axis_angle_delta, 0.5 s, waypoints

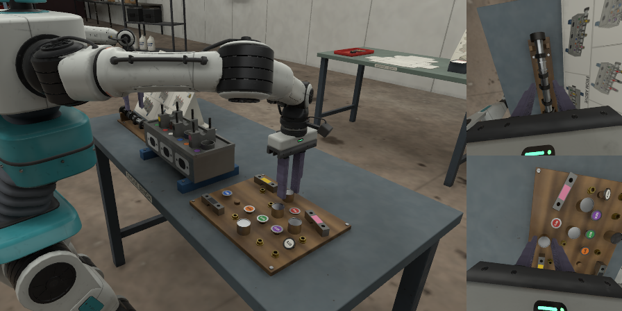R 486 -421 29, 0 0 -100, -99 15 0, 38. L 494 345 85, 0 0 -100, 99 -15 0, 45. Base. Camera -178 -865 504, 65 63 -43, 70 -71 1

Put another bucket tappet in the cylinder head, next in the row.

right position: 0.0 0.0 0.0; rotation: 0.45 0.42 0.79 0.1; gripper: 0.0
left position: 0.0 0.0 0.0
base: 0.0 0.0 0.0
